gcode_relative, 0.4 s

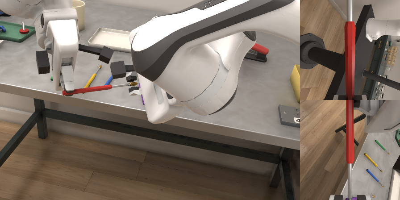R 550 -53 130, 19 69 -69, 60 48 64, 16. L 471 58 135, -64 -51 -58, -45 -37 82, 8. Camera -57 -245 516, 81 20 -56, 29 -95 8

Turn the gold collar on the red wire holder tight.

T1 G91 G1 X-0.8 Y1.0 Z0.3 A0.0 B-0.2 C0.5 S0.4
T2 G91 G1 X0.0 Y0.1 Z0.0 A0.0 B0.0 C0.0 S0.0
